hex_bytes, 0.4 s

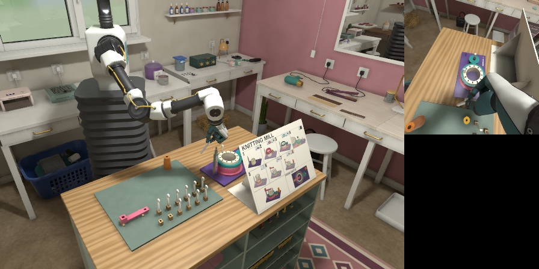R 50 661 1076, -46 88 13, 83 37 40, 0, tips 15 39 124, 16 54 125, 7 45 63, -10 43 56, -22 42 51. Base. Camera 1672, 1 51 86, 100 -2 0

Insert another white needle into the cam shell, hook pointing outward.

8F79DF8056835A1330FFF800800800800800800800800800800800800800800800800800800
